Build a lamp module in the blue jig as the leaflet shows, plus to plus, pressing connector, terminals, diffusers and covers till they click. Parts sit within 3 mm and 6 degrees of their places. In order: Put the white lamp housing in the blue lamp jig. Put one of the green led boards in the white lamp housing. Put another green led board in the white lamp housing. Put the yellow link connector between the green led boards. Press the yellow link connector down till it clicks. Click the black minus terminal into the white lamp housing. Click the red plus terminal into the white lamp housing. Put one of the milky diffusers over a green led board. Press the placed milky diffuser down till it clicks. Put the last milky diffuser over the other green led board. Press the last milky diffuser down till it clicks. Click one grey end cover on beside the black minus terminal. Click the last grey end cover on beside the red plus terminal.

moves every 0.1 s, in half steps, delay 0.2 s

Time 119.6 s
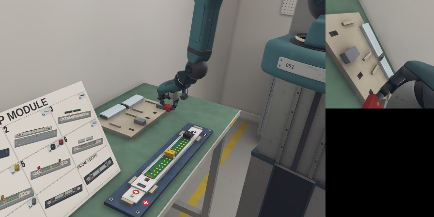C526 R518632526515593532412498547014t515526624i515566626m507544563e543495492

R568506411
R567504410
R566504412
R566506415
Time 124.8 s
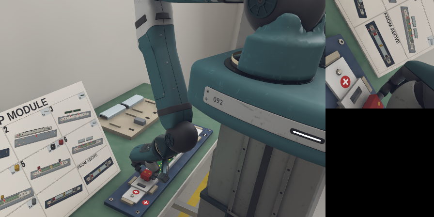C526 R500643432516593532412499547015t514526624i515566626m507545563e494514438

R500492500
hold
hold
R500502500
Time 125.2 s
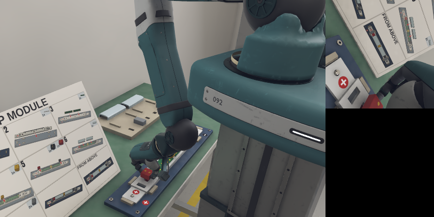C526 R500641432516593532412499547015t515526624i515566626m507545563e494513438

R500508500499502502500
R500510500
R502510501
hold
hold
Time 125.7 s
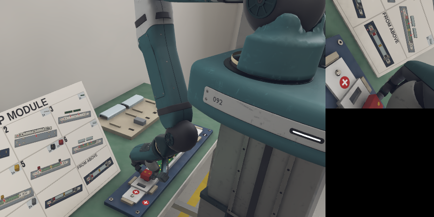C526 R500643432516593532412499548015t514525624i515566626m507545563e494514438

hold
Rt502518495i503482494m500500501
R500502500t503529489i505471488m500500502
R500504500t504536486i507466484m500500501
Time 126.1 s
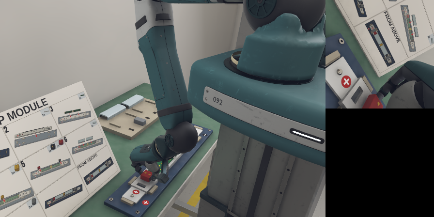C526 R500643432516593532412499548015t515526624i515566626m507545563e494515438

R500506500t504535486i505466484
R498510499m500500499
R500514500
R500518500t506535486
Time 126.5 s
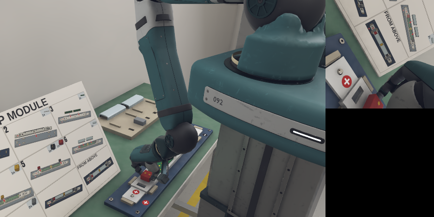C526 R500644432516593532412499548013t513527624i516565625m507545564e494515438

R500520500
hold
R499516502
R499510502
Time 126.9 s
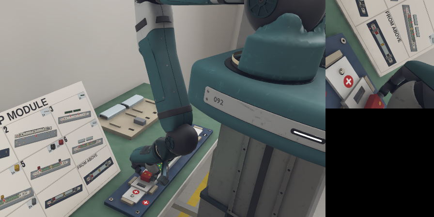C526 R500644432516593532412498548013t513527624i515565625m507545563e494516438

R499502502
R499498502
R500494500
R500494500
hold
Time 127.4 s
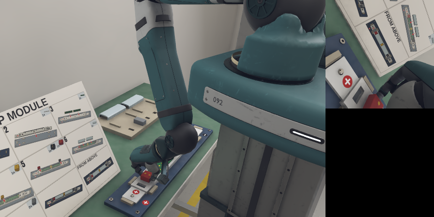C526 R500644432516593532412499548013t514527624i516565625m507545563e494516438

hold
hold
R500504500t502519495i502481494
R500508500t499500500i500499500
Rt500498500i500502500
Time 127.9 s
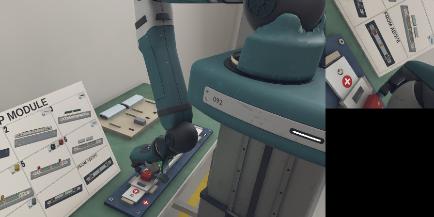C526 R500643432516593532412499548013t514527624i516565625m507545563e494515438

Rt501496500i501504500
R502496501t501493500i500508500m500499503
R500486500t501494500m500500506
R500476500t501497500i500504500m500499507
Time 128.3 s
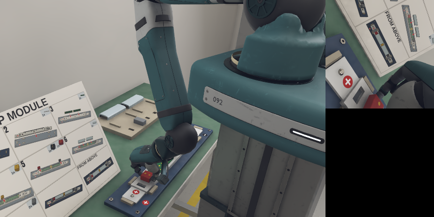C526 R500644432516593532412499548017t514524624i516568626m507545563e494516438

R500470500t501500500m499500506
R500468500t501501500i500499500m499500505
R500470500
R500480500t500501500m500500502
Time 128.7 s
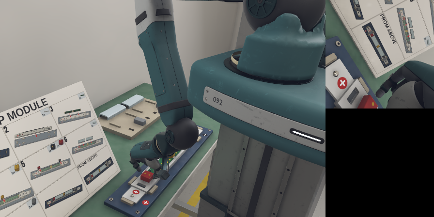C526 R500640432516593532412499548025t515519624i516574626m507544570e494511438

hold
hold
hold
B496500500
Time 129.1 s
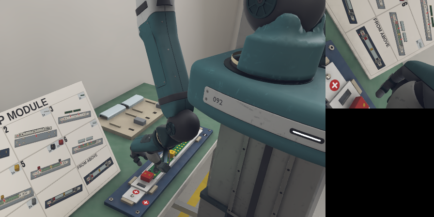C526 R500636432516593532412499548024t515520624i516573626m506544574e494507438

B483500500
B467500500
B454500499
B451500499
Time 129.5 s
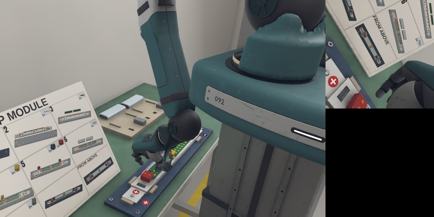C526 R502636434516593532412499548023t515520624i516573626m506544574e496507440

B457500499
R497500498 B471500500
hold
hold
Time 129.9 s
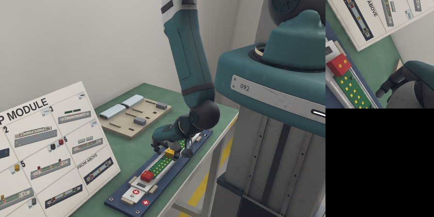C526 R515636449516594531413499548023t515520624i516573626m506544574e508507454

hold
hold
hold
hold
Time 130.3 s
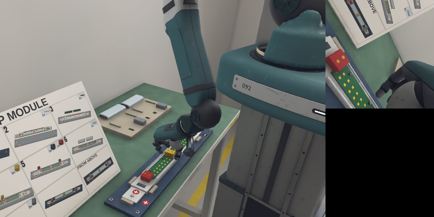C526 R516636450516593532413499548023t515520624i516573626m506544574e510507456

hold
R485500521t500498500i500502500
R469498549t500491500i500509500
R453496575500502500500
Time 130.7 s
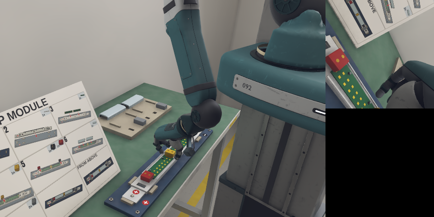C526 R516636450516593532413499548023t515520624i516573626m506544574e510507456

R445496586
R439496591
R439496594
R439496594502500501500
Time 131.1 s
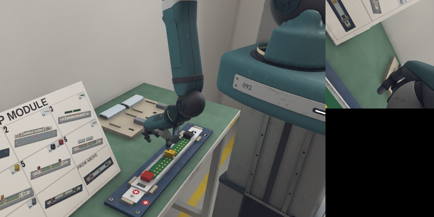C526 R506635466517593532413499549036t515512624i516582626m506544574e511500456

R439496594
R438496593
R438494593500500500500
R440496593
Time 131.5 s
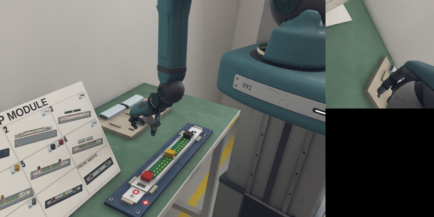C526 R493635485517593532413499550037t515511624i516582626m506544574e512497456

R440496593
R438496593503500500500
R438496593
R438496593
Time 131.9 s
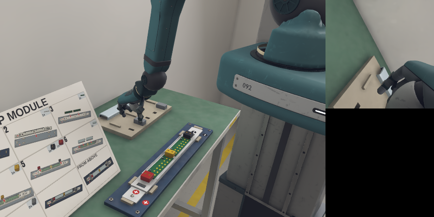C526 R481634505517593532413499550037t515511624i516582626m506544574e512499457

R439498591
R440502590
R443510585
R456522564
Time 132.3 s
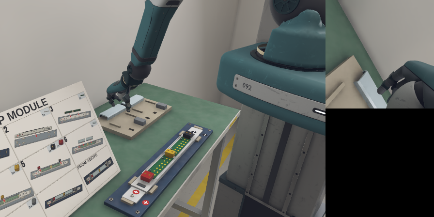C526 R468634524518593533413499550037t515511624i516582626m506544574e512507458

R472528539
R487522515
hold
hold
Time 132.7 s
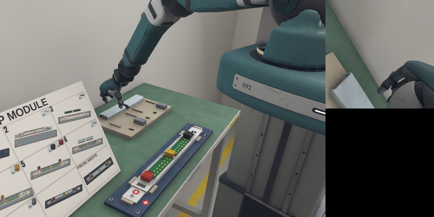C526 R461638536518593532413499550037t515511624i516582626m506544574e513523457

hold
R498516499502500501500
R498532499
R501540498
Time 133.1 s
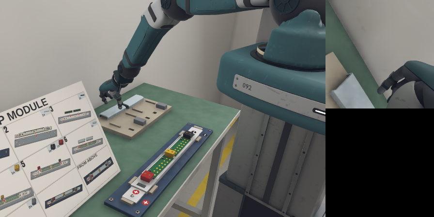C526 R460639536517593533413498550037t515511624i516582626m506544574e513526457

R500532500
R500518500
hold
hold
